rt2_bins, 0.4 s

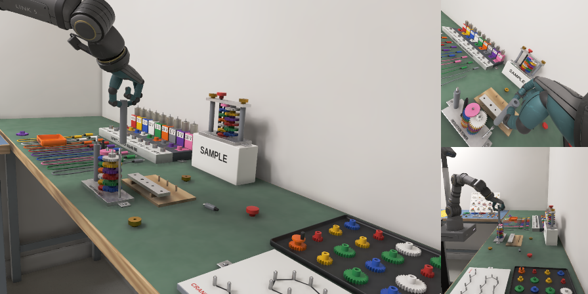R 484 -179 221, -2 26 -96, 98 17 3, 5, tips 15 26 90, 15 49 92, 6 37 53. Base. Camera 124 -975 333, 61 76 -22, 78 -62 7

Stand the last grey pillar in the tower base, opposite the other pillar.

0 122 127 124 129 126 128 255 128 128 128 128 128 128 128 128 128 128 128 128
